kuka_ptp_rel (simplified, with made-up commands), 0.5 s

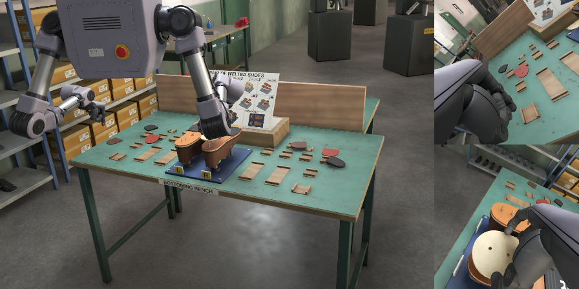R joints -14 15 122 50 -95 -48, 296 -217 179, -20 4 -98, 38 92 -5, 42, tips 15 9 119, 24 86 119, 5 45 63, -12 43 56, -28 40 51. L joints -38 14 135 10 -51 0, 307 288 220, 16 0 -99, -97 18 -15, 0, tips 21 -44 80, 20 -47 125, 5 -44 75, -11 -40 66, -27 -38 60. Torso joints 662. Base. Camera -1281 -614 837, 89 21 -40, 20 -98 -7

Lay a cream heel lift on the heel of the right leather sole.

R: PTP_REL {A1 0.25, A2 -0.66, A3 -1.26, A4 -0.47, A5 0.28, A6 -1.26}
R: GRIP(26.5)
R: SET_thumb({thumb_x 1.5, thumb_y 0.1, thumb_z -0.3})
R: SET_little({little_x -0.2, little_y 0.9, little_z 0.1})
L: PTP_REL {A1 0.08, A2 0.06, A3 -0.02, A4 0.01, A5 -0.03, A6 0.05}
